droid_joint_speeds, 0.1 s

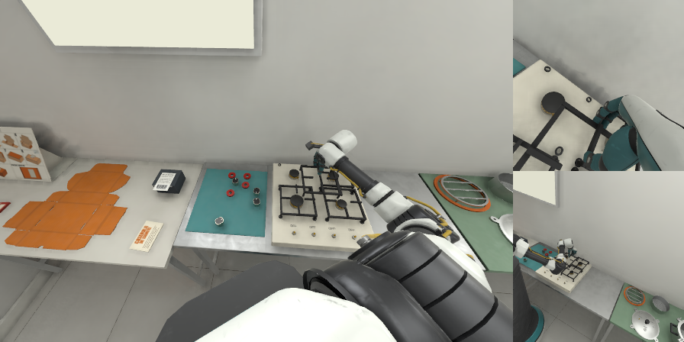R joints -1 55 98 37 -72 39, 414 -528 169, -15 8 -99, 85 -50 -17, 43, tips 15 18 124, 24 75 125, 6 75 125, -10 43 56, -22 42 51. Torso joints 460. Base. Head -26 49. Camera 61 -42 760, 59 -28 -75, -44 -90 0

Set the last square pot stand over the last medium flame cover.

[0.45, -0.40, -0.23, -0.28, -0.28, -0.30, 0.71, 0.010, 0.010, -0.002, 0.000, 0.000, 0.000, 0.006, 0.015, 0.003, 0.000, 0.000, 0.000, 0.000, 0.000, 0.000, 0.000, 0.000, 0.000, 0.00, 0.00, 0.00]
